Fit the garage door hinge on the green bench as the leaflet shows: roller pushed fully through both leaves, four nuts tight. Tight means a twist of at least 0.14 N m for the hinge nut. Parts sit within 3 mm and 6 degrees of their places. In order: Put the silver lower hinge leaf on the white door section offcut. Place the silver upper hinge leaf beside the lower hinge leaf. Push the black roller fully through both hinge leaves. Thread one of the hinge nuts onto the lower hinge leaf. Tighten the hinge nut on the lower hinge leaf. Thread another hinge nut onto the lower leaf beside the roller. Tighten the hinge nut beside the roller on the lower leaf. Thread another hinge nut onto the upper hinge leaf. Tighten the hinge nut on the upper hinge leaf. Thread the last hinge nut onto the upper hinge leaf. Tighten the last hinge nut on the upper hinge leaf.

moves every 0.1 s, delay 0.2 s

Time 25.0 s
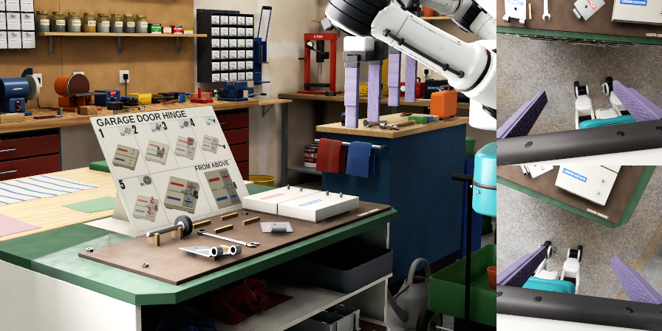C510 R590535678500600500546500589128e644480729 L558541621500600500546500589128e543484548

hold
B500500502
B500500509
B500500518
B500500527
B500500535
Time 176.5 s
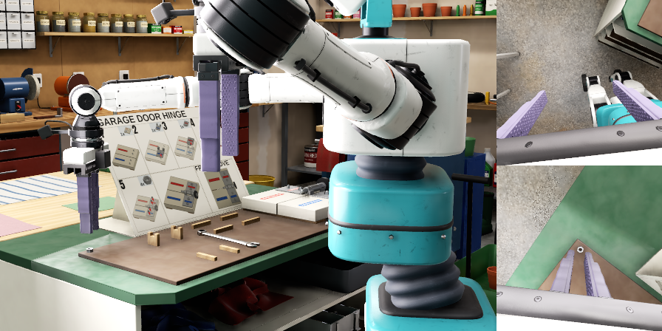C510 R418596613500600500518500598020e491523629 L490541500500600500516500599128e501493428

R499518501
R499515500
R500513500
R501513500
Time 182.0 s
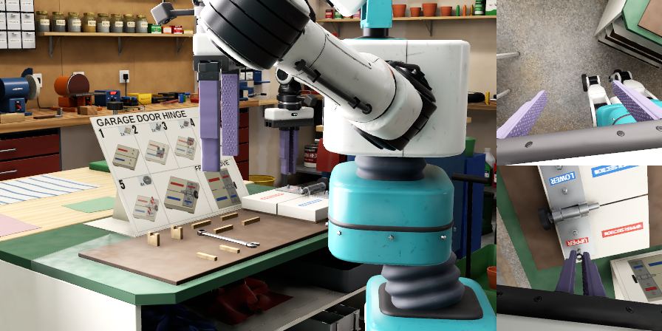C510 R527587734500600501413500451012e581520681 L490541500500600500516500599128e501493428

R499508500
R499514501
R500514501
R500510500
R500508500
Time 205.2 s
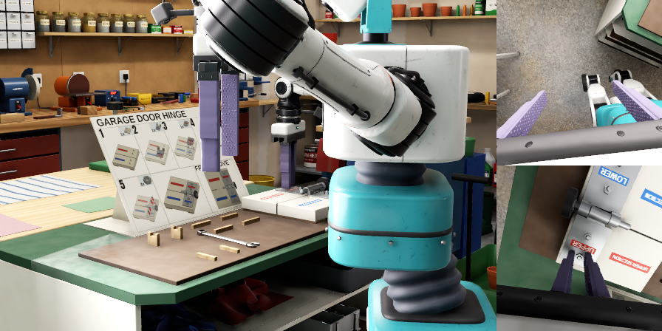C510 R526596734500600500456500410019e579518681 L490541500500600500516500599128e501495429

R500500500500443500500e502502500
R500500500500442500500
R499500500500441500500
R500500500500441500500
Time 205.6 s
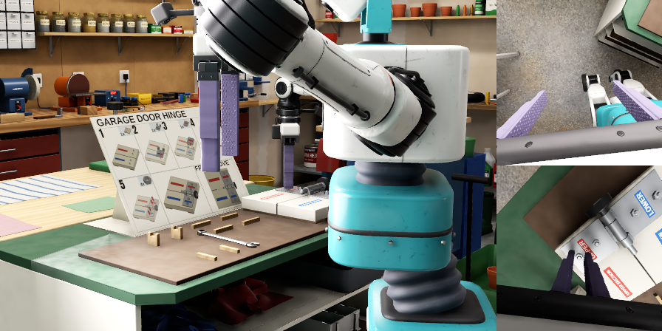C510 R527596734500600500513500401019e579518681 L490541500500600500516500599128e501495429

R500500500500442500500
R501500500500442500500
R500500500500442500500
R500500500500442500500
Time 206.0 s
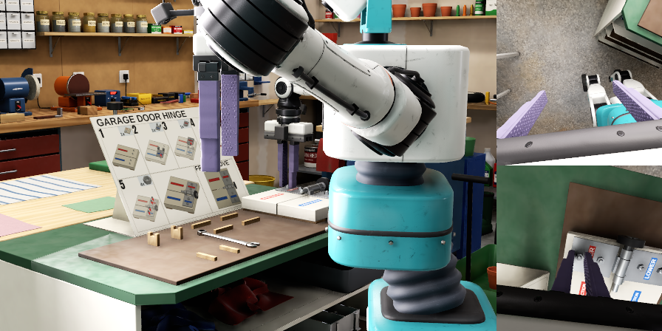C510 R526596734500600500586500449019e579518681 L490541500500600500516500599128e501495429

R500500500500441500500
R500500500500441500500
R500500500501442500500
R500500500501442500500
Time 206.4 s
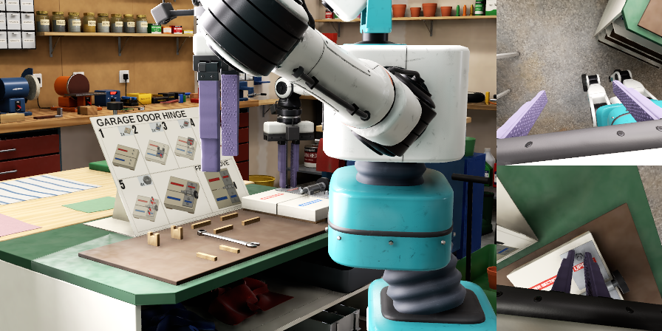C510 R526596734500600500594500535019e579518681 L490541500500600500516500599128e501495429

R500500500500441500500
R500500500500441500500
R500501500500442500500e500503501
R500500500501442500500
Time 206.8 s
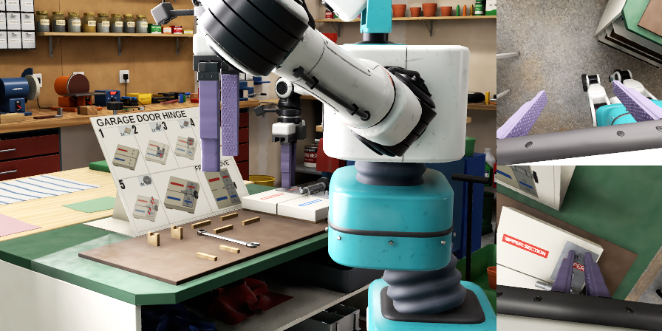C510 R526596734499600500531500595019e579518681 L490541500500600500516500599128e501495429

R499500500501442500500
R501500501501442499500
R500500500500441500500
R500500500500443500500
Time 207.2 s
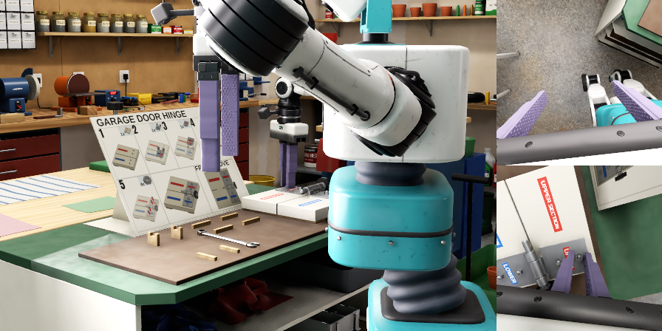C510 R526596734500600500436500577019e579518681 L490541500500600500516500599128e501495429

R500500500500450500500
R500500500500459500481
R500500500500477500500
R500500500501493500500
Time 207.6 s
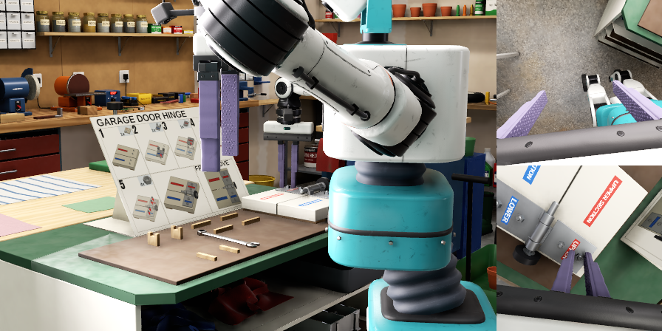C510 R526596734500600500400500507019e579518681 L490541500500600500516500599128e501495429

hold
R500500501500500500500
hold
hold
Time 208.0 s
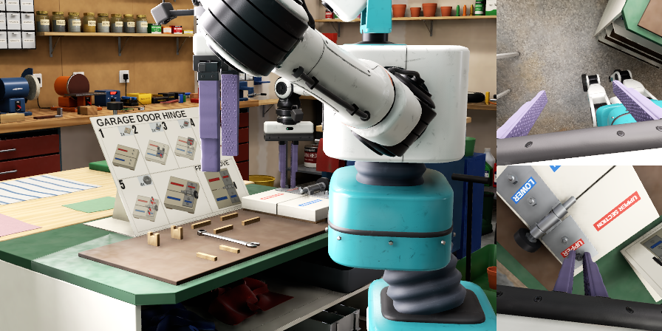C510 R526596734500600500400500494012e579518681 L490541500500600500516500599128e501495429

hold
R500500500500525500500
R500500500500550501500
R500500500500558501500
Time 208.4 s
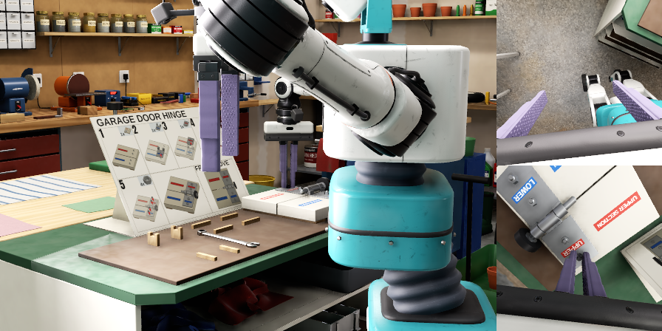C510 R526596734500600500400500499012e579518681 L490541500500600500516500599128e501495429

R500500500500558500500
R500500500500558500500
R500500500499558500500
R500500500499559500500e501504501
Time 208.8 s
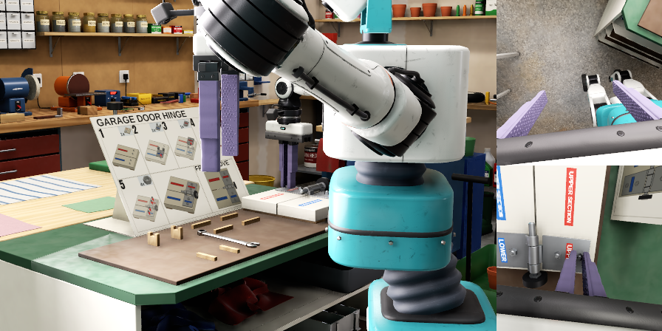C510 R526596734500600500435500576012e579518681 L490541500500600500516500599128e501495429

R500500500500559500500
R500500500500558500500
R500500500500558500500
R500500500500559500500
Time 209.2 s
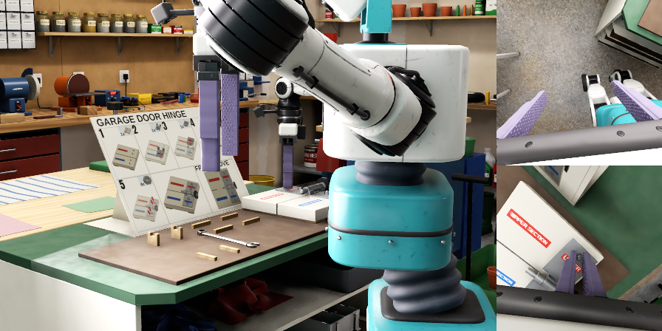C510 R526597734500600500519500598012e579519681 L490541500500600500516500599128e501495429

R500500500500559500500
R500500500499558500500
R500500500500558501500
R500500500500559501500
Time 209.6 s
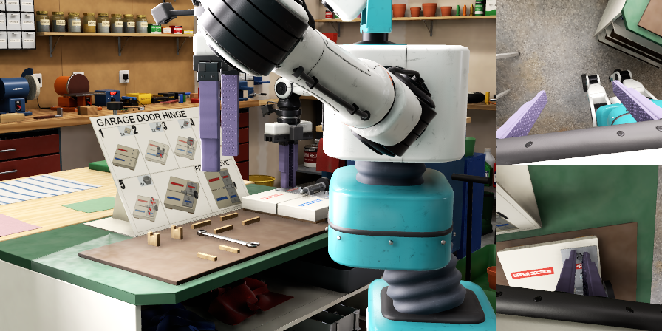C510 R526597734500600500589500546012e579518681 L490541500500600500516500599128e501495429

R500500500500559500500
R500500500499558500500
R500500500500557501500
R500500500500554500500
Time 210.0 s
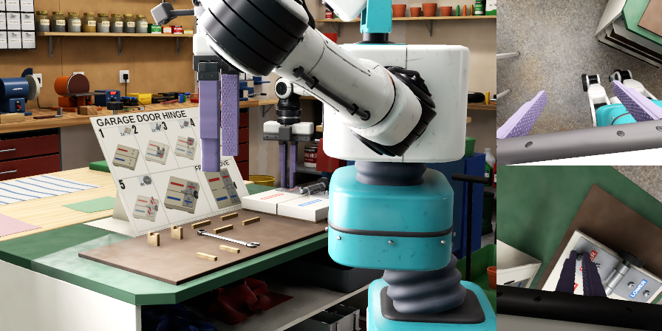C510 R526597734500600500586500449012e579518681 L490541500500600500516500599128e501495429

R500500500500548500500
R500500500500529500500
R500500500500510501500
hold
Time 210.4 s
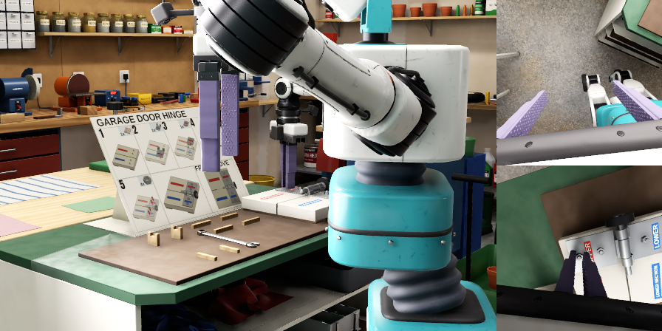C510 R526597734500600500538500408013e579518681 L490541500500600500516500599128e501495429

R500500500500501500500
hold
R500500500500501500510
R500500500500501500507
